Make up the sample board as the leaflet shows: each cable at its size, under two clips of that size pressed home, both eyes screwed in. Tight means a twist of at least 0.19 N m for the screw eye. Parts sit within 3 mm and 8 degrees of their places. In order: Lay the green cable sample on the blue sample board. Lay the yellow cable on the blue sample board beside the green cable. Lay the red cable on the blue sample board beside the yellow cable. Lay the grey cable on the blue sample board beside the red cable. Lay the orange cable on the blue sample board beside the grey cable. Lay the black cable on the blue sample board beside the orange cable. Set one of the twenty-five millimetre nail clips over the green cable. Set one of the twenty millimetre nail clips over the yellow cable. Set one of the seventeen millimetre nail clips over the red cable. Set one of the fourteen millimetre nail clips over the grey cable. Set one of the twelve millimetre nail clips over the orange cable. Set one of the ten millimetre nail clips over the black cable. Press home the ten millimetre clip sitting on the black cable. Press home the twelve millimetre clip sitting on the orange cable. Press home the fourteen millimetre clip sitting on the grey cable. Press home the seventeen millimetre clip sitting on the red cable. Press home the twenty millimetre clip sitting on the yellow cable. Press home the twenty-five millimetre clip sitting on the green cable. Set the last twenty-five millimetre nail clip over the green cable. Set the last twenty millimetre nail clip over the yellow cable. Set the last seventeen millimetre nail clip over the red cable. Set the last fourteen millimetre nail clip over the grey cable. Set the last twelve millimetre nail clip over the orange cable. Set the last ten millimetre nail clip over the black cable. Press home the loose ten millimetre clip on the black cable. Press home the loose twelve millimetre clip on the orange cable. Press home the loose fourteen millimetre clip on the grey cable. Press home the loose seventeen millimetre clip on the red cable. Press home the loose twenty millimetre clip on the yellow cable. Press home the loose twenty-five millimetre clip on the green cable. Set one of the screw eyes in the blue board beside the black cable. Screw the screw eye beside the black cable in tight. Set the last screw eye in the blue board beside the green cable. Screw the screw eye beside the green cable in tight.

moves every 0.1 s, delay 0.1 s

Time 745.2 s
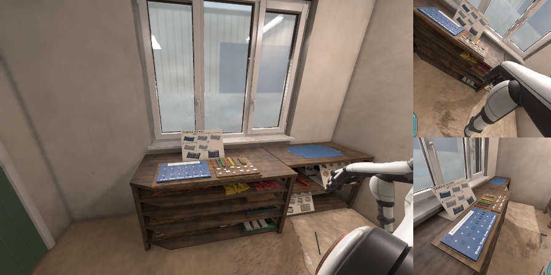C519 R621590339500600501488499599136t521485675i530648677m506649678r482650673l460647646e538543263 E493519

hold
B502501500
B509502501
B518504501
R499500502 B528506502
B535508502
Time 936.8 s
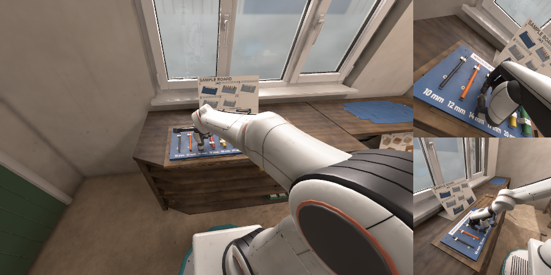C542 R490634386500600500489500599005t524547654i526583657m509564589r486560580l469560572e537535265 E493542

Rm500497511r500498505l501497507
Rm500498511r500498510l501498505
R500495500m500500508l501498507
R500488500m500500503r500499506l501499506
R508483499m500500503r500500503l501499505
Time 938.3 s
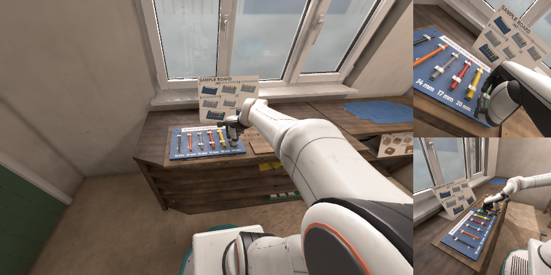C542 R535627387499600500488499599006t524547654i525587657m509561605r486557594l470556584e534535256 E493542

R553500500499499499500
R552500500
R552500500
R552500500
R551500500500500499500
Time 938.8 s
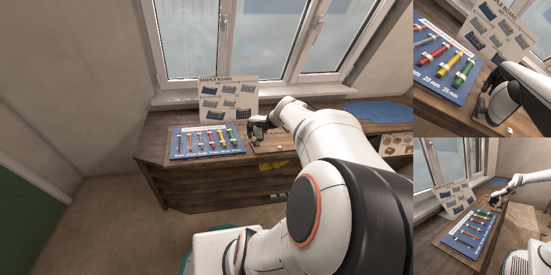C542 R565627388499600500487500599006t524547654i525587657m509561605r486557594l470556584e535535266 E493542

R551500500
R552500500
R552500500
R551500500
R551500500
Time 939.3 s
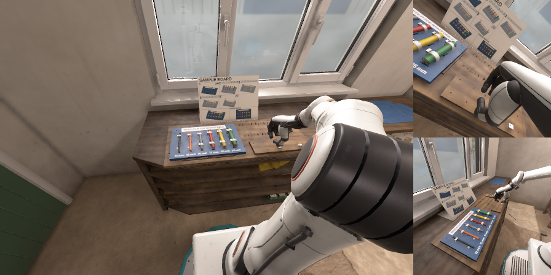C542 R593627388499600500487500599006t524547654i525587657m509561605r486557594l470556584e544536278 E493542

R551500500500500499500
R551500500
R550500500
R541504500500500499500
R525510500
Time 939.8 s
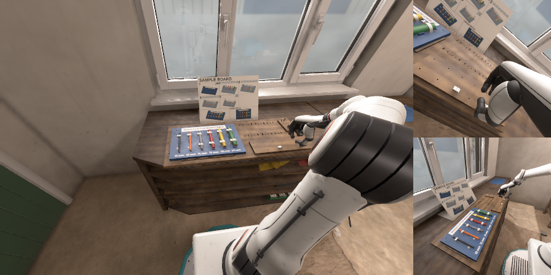C542 R621627389499600500486500599006t524547654i525587657m509561605r486557594l470556584e559540289 E493542

R510511499500500499500
R502505499
R499500500
hold
hold
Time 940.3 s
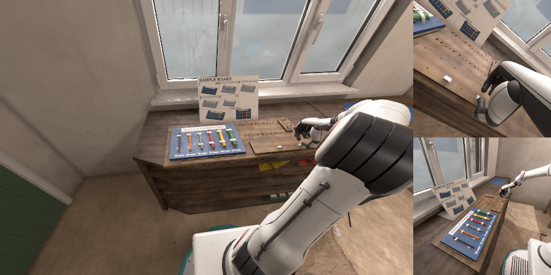C542 R626631389500600500486500599006t524547654i525587657m509561605r486557594l470556584e561541290 E493542

hold
hold
R498498499
hold
hold
hold
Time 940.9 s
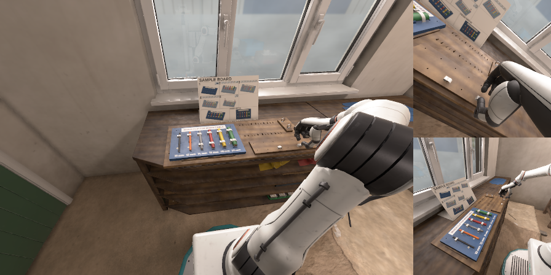C542 R626630389500600500486500599006t524547654i525587657m509561605r486557594l470556584e560541290 E493542

R499506500
R499513499
R499516499
R500512500
R500507500
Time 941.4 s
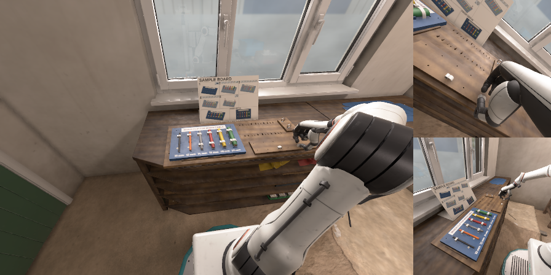C542 R625636389500600500486500599006t524547654i525587657m509561605r486557594l470556584e562542291 E493542

hold
hold
hold
Rt500505501i501494500
hold
Rt500504500
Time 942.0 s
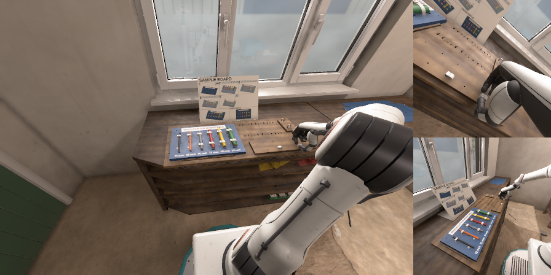C542 R626637389500600500486500599003t524549655i525584657m509561605r486557594l470556584e562542291 E493542

Rt500499500
Rt500501498i500497498m500500499r500500499
Rt501503498i501495497m500500496r500500496l501500497
Rt501506497i501494497m500499495
Rm500500495r500500496l501501496
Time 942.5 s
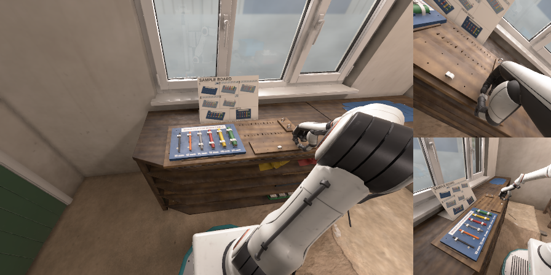C542 R626637389500600500486500599000t524550654i526580656m509562603r486557592l470556583e562542291 E493542

Rt501506498i501495498m500500495r500500496l501501496
Rm500500495r500500496
Ri501494498m500500496r499500496l500501497
Rm500500496r499501496l500501497
Rt501506498m500500496r500501496l500501497
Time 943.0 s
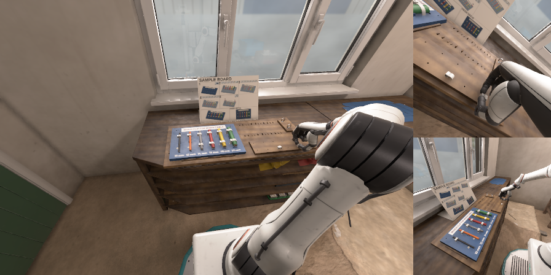C542 R626637389500600500486500599000t525551654i526580657m509561596r486557586l470557577e562542291 E493542

R499495499i501494497m500500496r500501496l500501497
R499488499
R498478499m500501497r499501497l500501498
R495469499
R482469500m500502498r500502498
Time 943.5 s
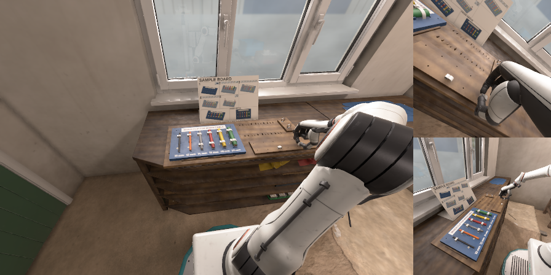C542 R625631389500600500486500599000t525551654i526580657m509562590r486558581l469559573e559541289 E493542

R464481499
R452493499
R448498499m500501500r499502499l500500499
R447499498
R447499498
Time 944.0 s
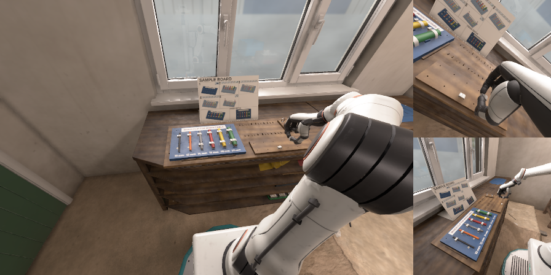C542 R603624388501600500486500599000t525551654i526580657m509564589r486561579l469559572e545536279 E493542

R448499498
R448499499
R447499499
R448499498
R448499498
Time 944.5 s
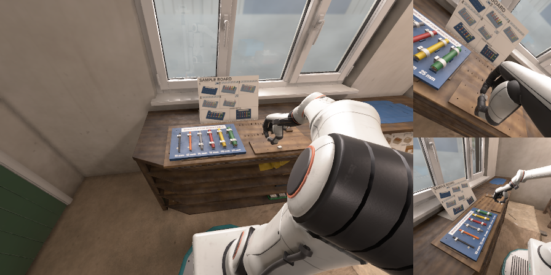C542 R574624387501600500486500599000t525551654i526580657m509564589r485561579l468559572e535535266 E493542

R448499499
R449499499
R449499499
R449500499
R448499499
